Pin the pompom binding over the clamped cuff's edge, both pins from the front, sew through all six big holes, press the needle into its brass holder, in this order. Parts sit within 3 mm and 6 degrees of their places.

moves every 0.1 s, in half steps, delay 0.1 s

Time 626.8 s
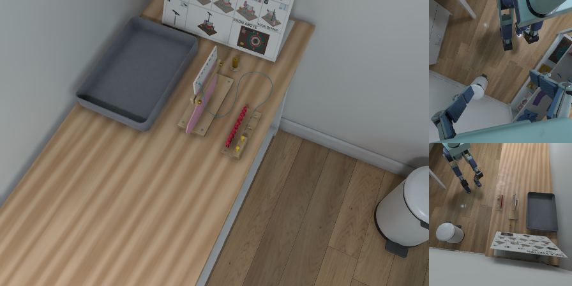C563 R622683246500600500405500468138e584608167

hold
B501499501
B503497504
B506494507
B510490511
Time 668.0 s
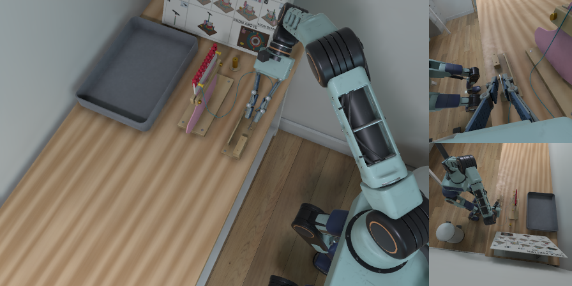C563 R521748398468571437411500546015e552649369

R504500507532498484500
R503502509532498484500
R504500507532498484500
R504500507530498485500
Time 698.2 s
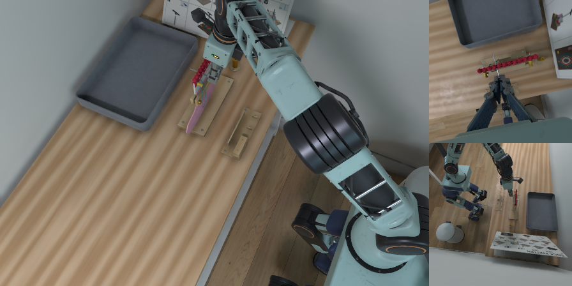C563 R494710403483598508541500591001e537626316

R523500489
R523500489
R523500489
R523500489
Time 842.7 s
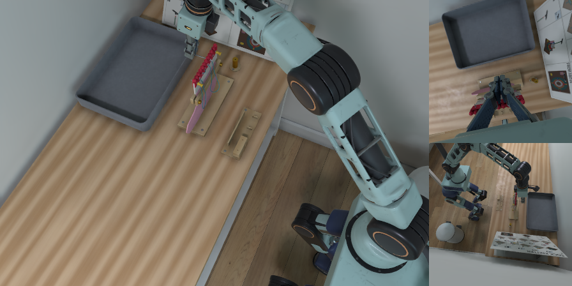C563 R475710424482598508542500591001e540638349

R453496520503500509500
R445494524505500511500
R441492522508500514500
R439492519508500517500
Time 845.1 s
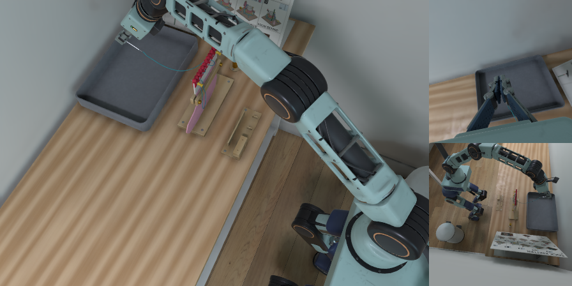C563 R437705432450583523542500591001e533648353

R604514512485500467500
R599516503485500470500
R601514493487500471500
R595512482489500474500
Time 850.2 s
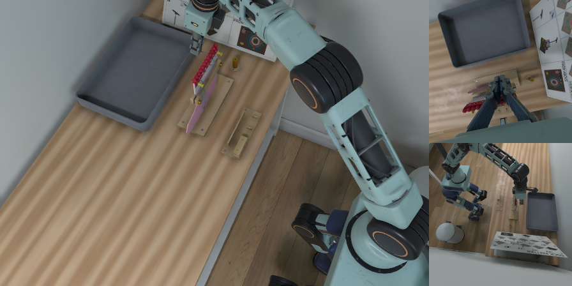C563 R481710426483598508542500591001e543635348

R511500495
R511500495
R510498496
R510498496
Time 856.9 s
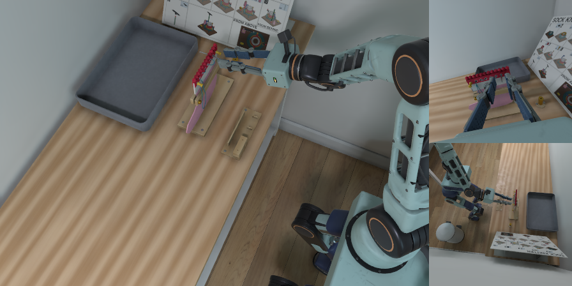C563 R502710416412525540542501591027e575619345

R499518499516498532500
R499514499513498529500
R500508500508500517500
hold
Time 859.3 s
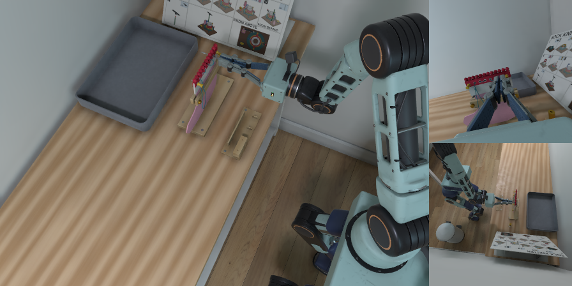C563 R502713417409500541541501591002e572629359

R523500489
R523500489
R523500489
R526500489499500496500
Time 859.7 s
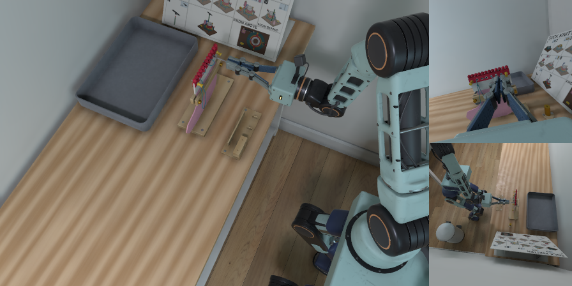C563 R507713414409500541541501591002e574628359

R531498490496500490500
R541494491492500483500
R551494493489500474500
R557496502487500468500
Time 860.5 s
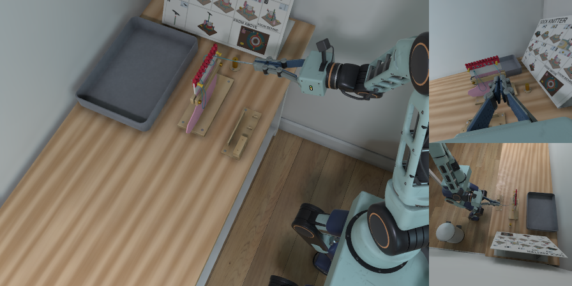C563 R527712415414534538541501591002e584614337

R550500521488500473500
R541500517492500480500
R528502512495502486500
R522502509495502489500
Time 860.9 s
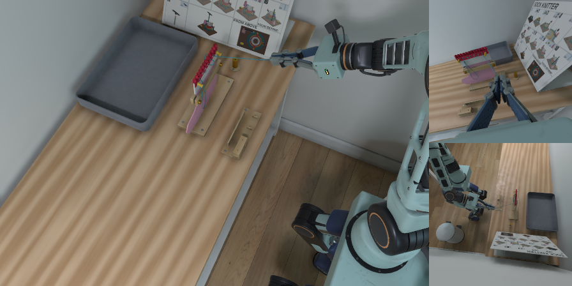C563 R537712419422551535541500591002e585613333

R518500510495500489500
R509502516493500484500
R495506521489500477500
R479508528487500471500
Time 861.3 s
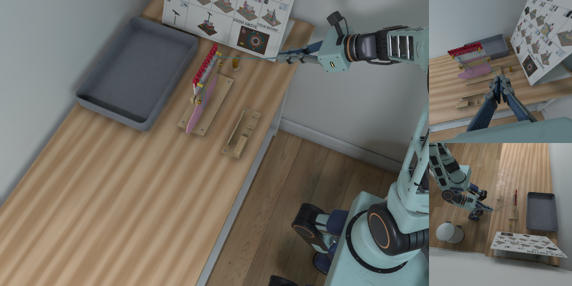C563 R540712422428561532541501591002e584612332

R468508533485500467500
R463508537486500464500
R463508537486500464500
R465510536486502464500
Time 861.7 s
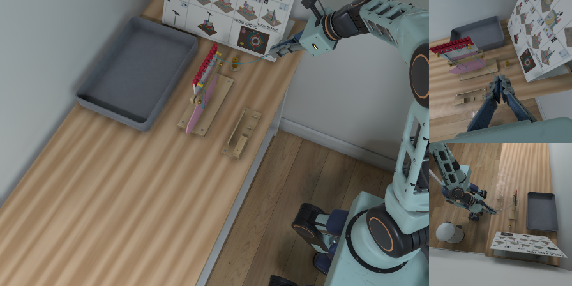C563 R533714429446581524541501591002e576615337

R466510534486502464500
R465508533486502464500
R465510536484500466500
R462512536485500467500
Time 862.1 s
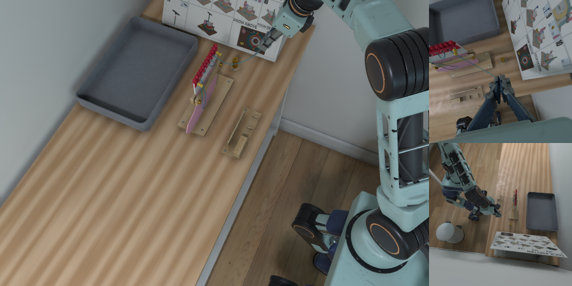C563 R526716437470595513541500591002e561624347

R459516536485500467500
R452522534487500468500
R448530532488500473500
R453532525491500478500
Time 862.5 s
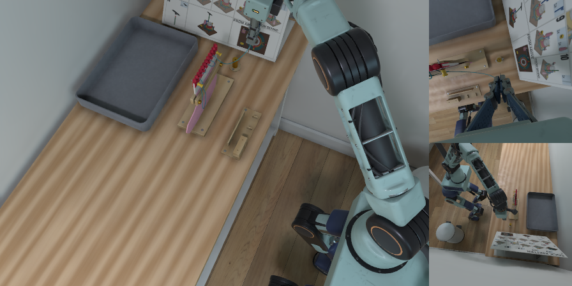C563 R516720444495600502541500591002e547644362

R463528519493500484500
R478516509496500493500
hold
hold
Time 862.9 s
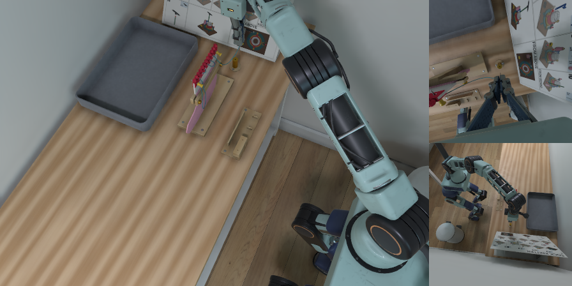C563 R510725447505600497541500591002e543658369

hold
hold
hold
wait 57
R491510505501500501500
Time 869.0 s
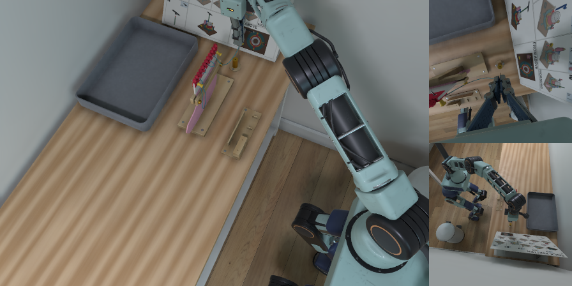C563 R510725447505600497541500591002e543657369

R484520509504500502500
R486524508504500502500
R491518505
R497514503503500503500
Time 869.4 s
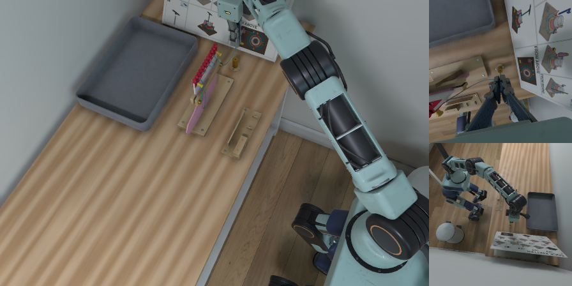C563 R507729449504600499541499591002e542660370

R500514500
R500510497
R500510497
R501510499
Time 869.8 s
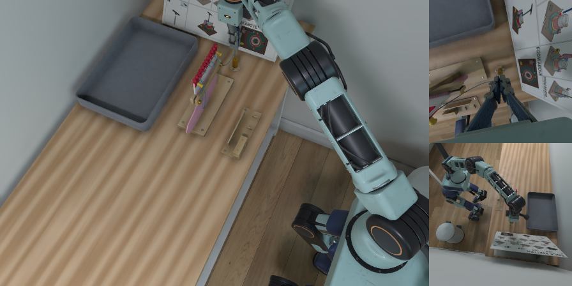C563 R507731448503600500541499591002e542658368

R504508499
R501506499
R500502500
hold
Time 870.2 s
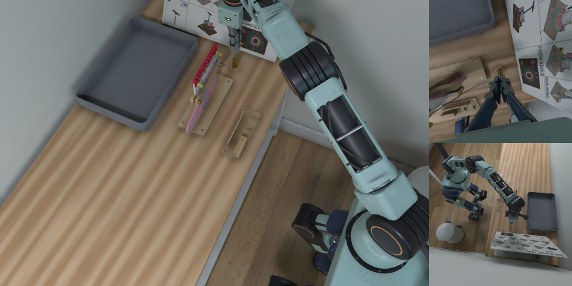C563 R507733448503600500541499591002e542658368

hold
hold
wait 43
R499506501
R499514501
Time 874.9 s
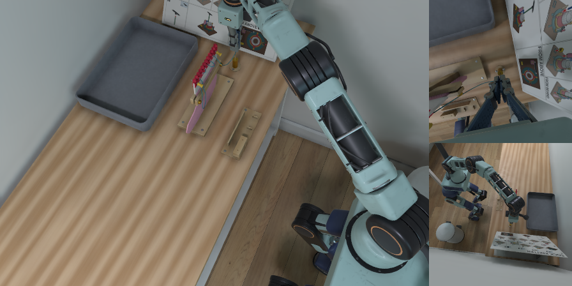C563 R507733448503600500541499591002e542658368

R499518501
R499514501
R500512500
R500510500
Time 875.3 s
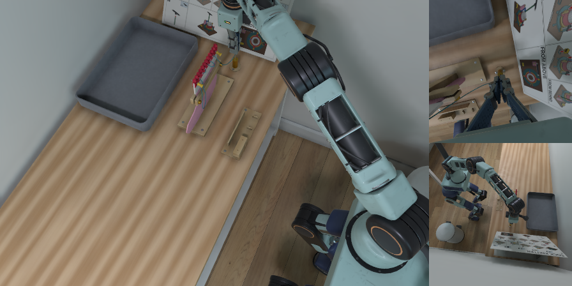C563 R507737449503600500541499591002e541659368

R500508500
R500508500
hold
hold
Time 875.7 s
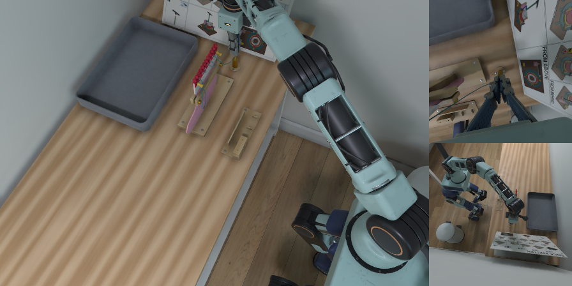C563 R507738448503600500541499591002e541659368

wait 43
R500508500
R500510500
hold
R499512501
hold
hold
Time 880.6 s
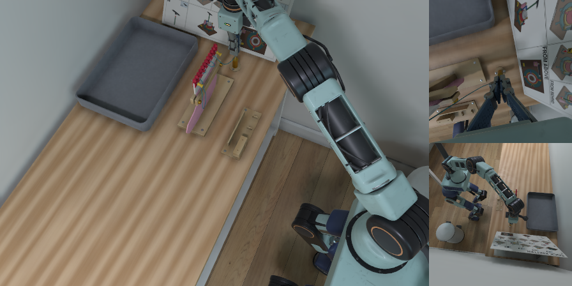C563 R507738448503600500541498591002e541659368

hold
hold
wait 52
R500508500
R500504500
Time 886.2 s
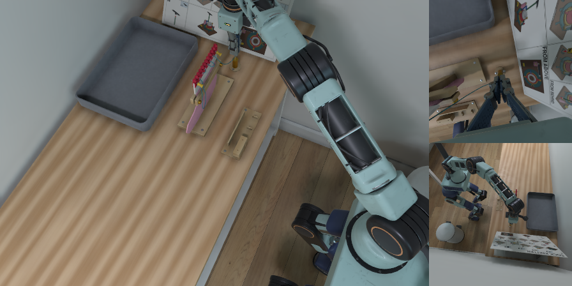C563 R507738448503600501541498591002e541659368

hold
R500504500499500499524
hold
hold
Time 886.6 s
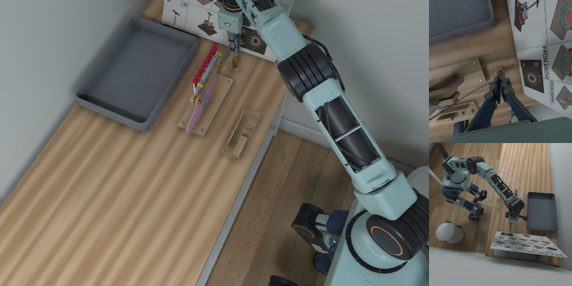C563 R507738448503600500541499591019e541660369

hold
hold
hold
R500498500
R500484500
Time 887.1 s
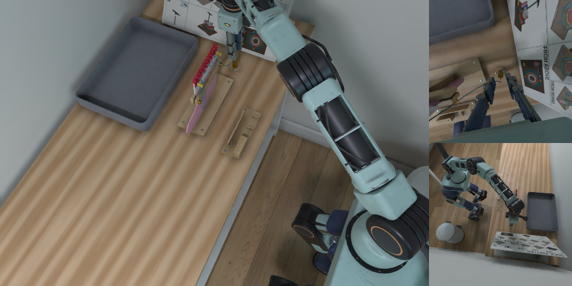C563 R507738448503600500541499591030e541660369

R500464500
R506444492503500506500
R512430481505500511530
R520424462506500519500
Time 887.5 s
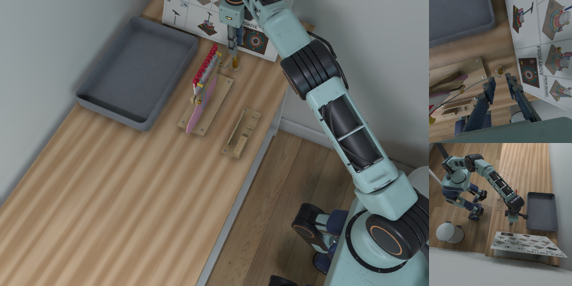C563 R508727447499600502541499591030e543651364

R527430450509500524500
R533434444510500529500
R531438446511500526500
R524454458506500519500
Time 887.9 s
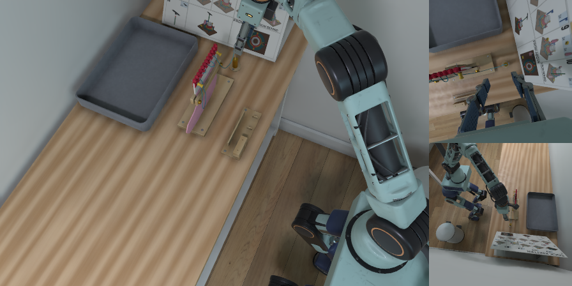C563 R515713436479597510542499591060e555627347

R515468469504500513500
R509484486501500507500
R502496496
hold
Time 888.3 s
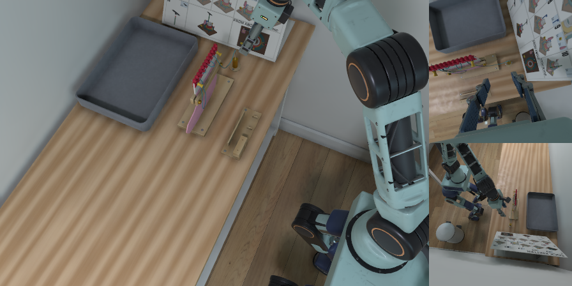C563 R517708432473595513542500591060e561621341

hold
hold
hold
hold
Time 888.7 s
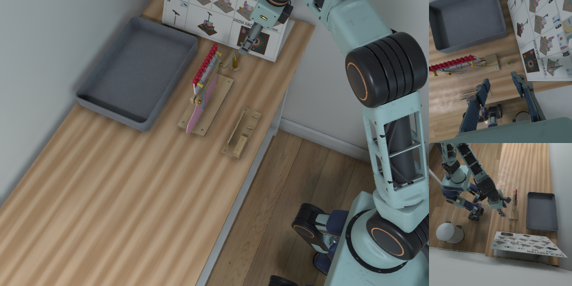C563 R517708432473596512542500591060e561621341

hold
hold
hold
hold
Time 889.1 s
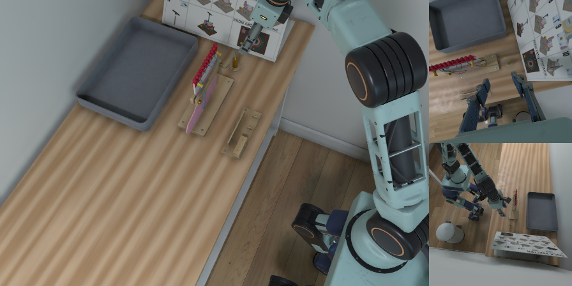C563 R517708432473596512542500591060e561621341

done
